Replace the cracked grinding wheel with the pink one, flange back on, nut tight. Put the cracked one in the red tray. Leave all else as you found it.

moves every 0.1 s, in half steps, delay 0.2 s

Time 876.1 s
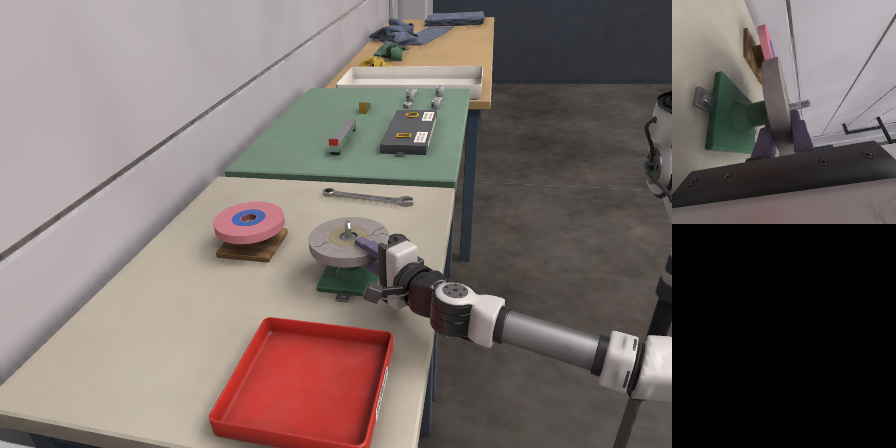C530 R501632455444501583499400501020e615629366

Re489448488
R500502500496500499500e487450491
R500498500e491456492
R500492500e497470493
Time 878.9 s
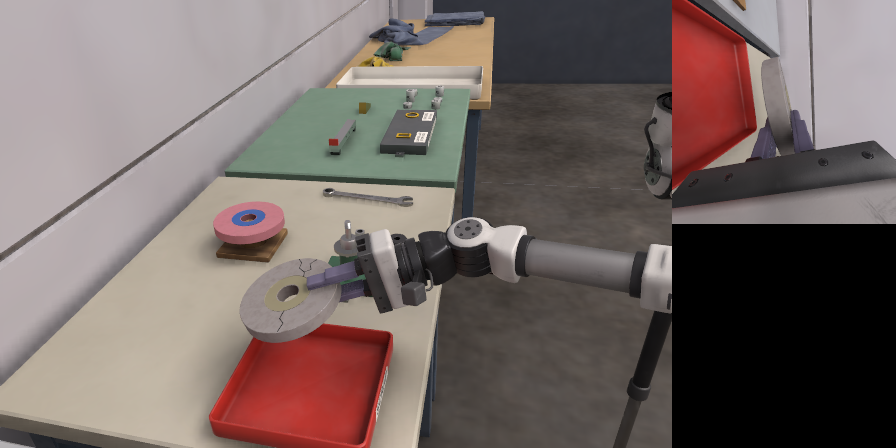C530 R482618403404527497474404491020e618592360

R495514471500466486500e456474516
R499514476500466486500e455476518
R500514478499468487500
R502514479499470487500
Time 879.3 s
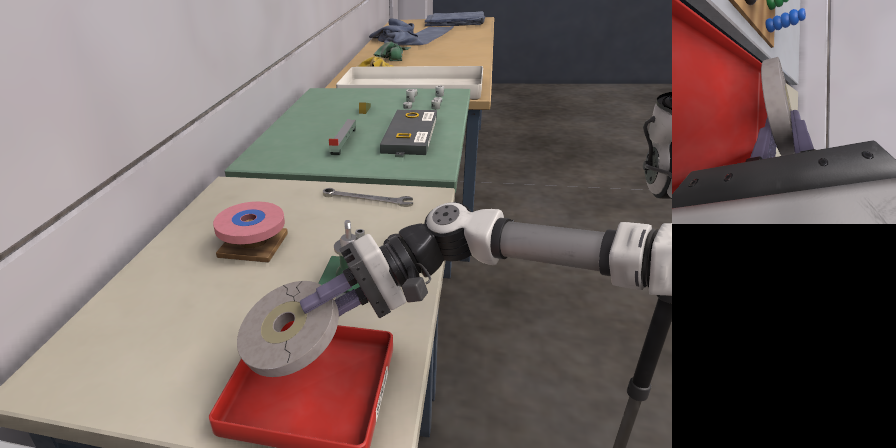C530 R480622395413540471464408483020e607584364

R501510484499476490500
R501506491499484494500
R501500496498492499500
hold
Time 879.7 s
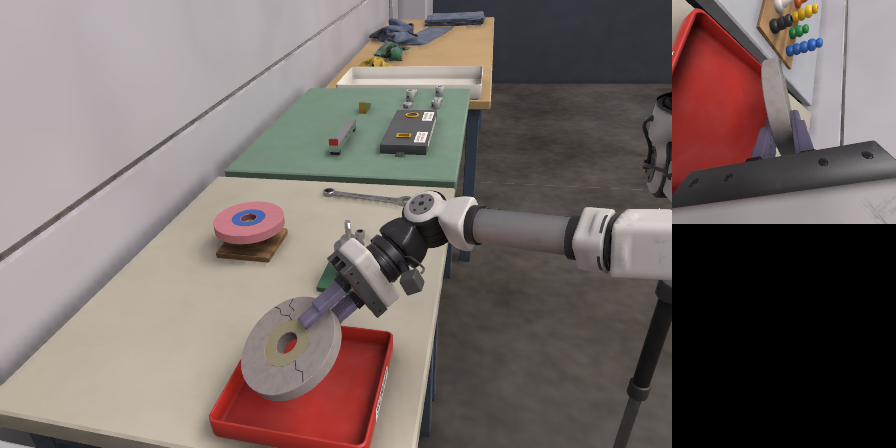C530 R480625391423547457459412476020e601582367

hold
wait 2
R502496501498500503500
hold
hold
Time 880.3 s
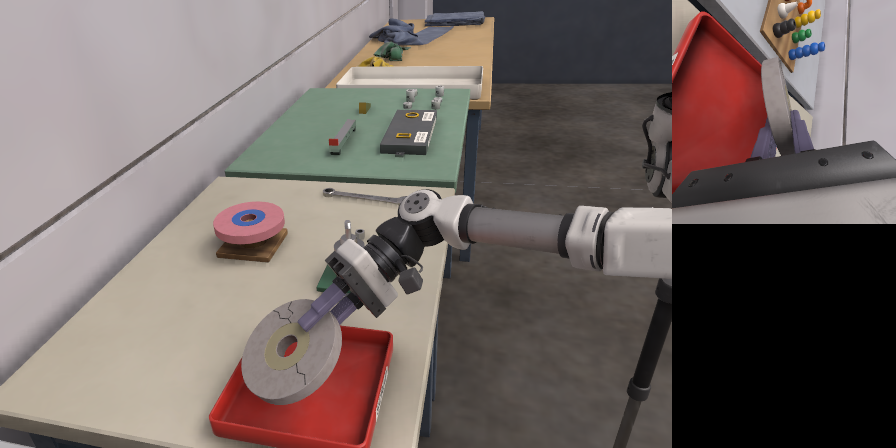C530 R480625391424548456459412476020e599582367

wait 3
R501494498
R501494498498500503500
hold
hold
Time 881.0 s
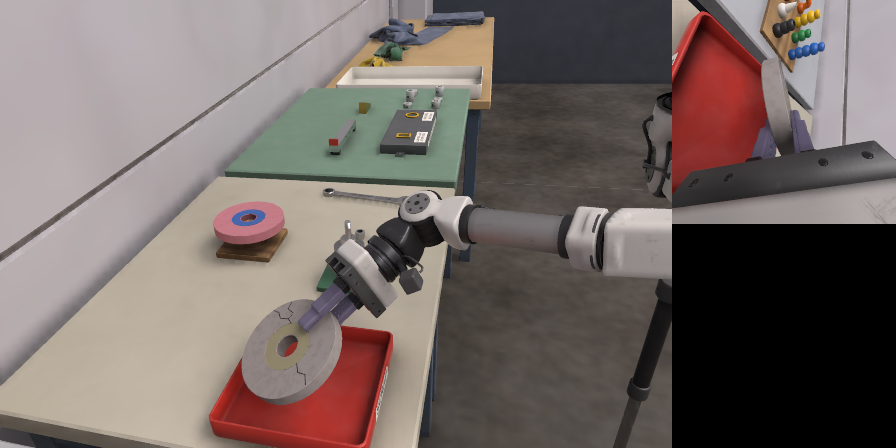C530 R480625391424547455459412476020e599582367

R499502502
R497510501
R494524501
R493534500
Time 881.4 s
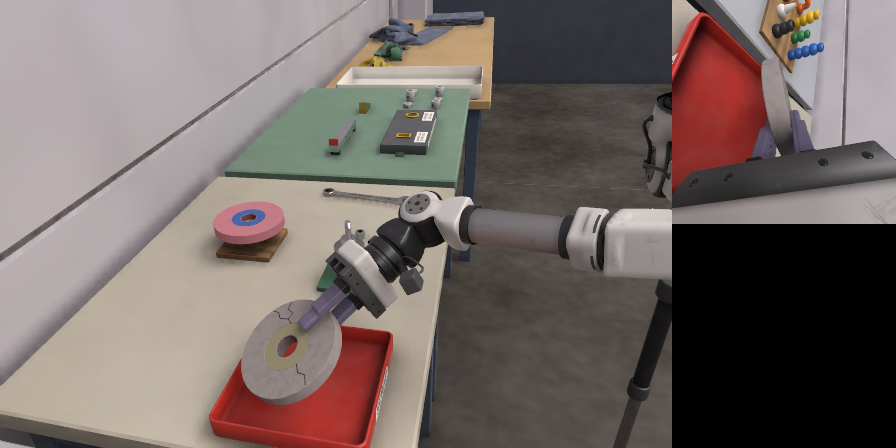C530 R480626391424547455460412476020e599583367

R493540503e490522501
R494540501500500500535
R497530501
R500520500
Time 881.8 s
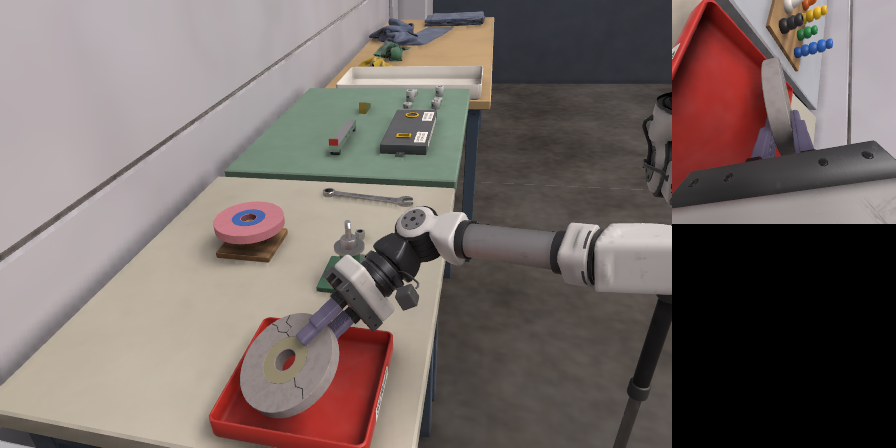C530 R479633391424547455460412476020e597587367

R502508501
R502500501
hold
hold
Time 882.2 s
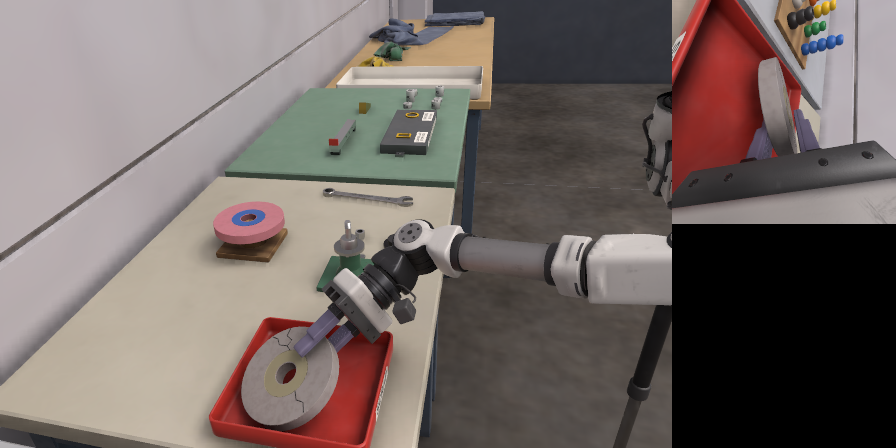C530 R478638391424547455459412476035e596590368

R504502501501500498500
R509508504503500495500
R515516510505500489500
R520520513508500484500
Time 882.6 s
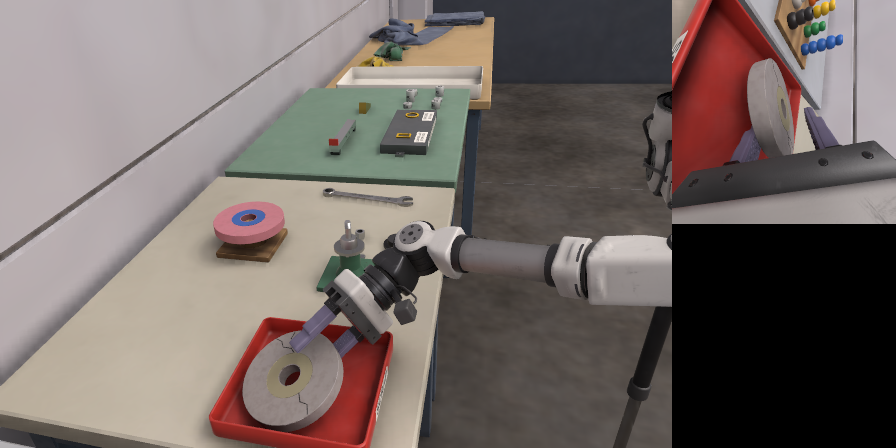C530 R479638391424547455460412476055e596590367

R523520515512500479500
R528518516515500477500
R528512516514500478500e504478501
R528508516510500481500e504478501
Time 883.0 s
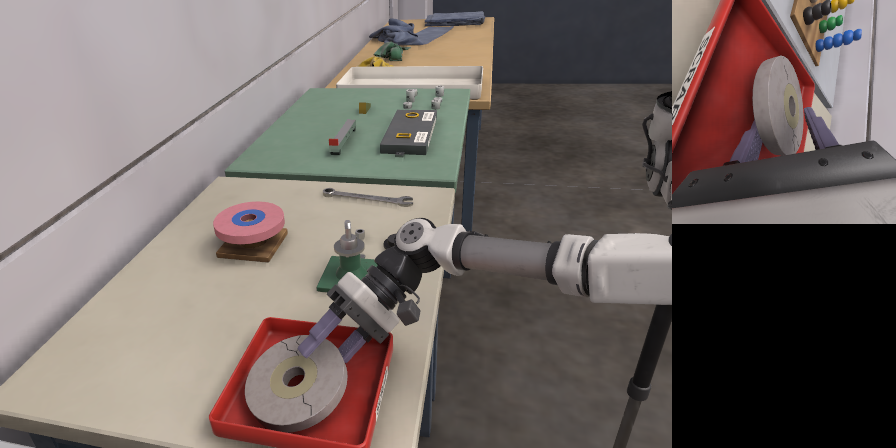C530 R482642393429557458451418472055e597589367

R528504516506500487500e504482501
R526500515504500493500
R521498512
R513502509501500498500
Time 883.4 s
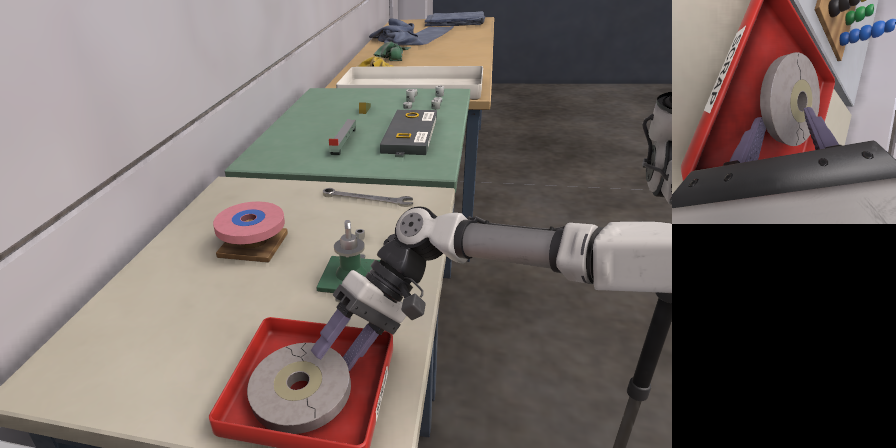C530 R488644396437568463441427466055e598586367

hold
hold
hold
hold
